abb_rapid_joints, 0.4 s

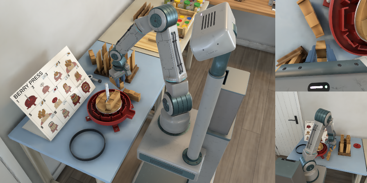R joints 46 23 30 127 -20 35 -157, 426 -132 76, 0 0 -100, 40 91 0, 27. Torso joints 456. Base. Camera -96 795 1146, 28 -62 -73, -91 -40 0
MoveAbsJ [45.9,22.6,30.3,126.7,-20.1,35.1,-157.2], vmax, fine, tool0;
g_MoveTo 27.5;
Set_torso [456.5];
Set_base [0.0,0.0,0.0];

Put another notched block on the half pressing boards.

MoveAbsJ [32.7,19.4,28.5,114.8,-13.4,50.1,-126.2], vmax, fine, tool0;
g_MoveTo 0.0;
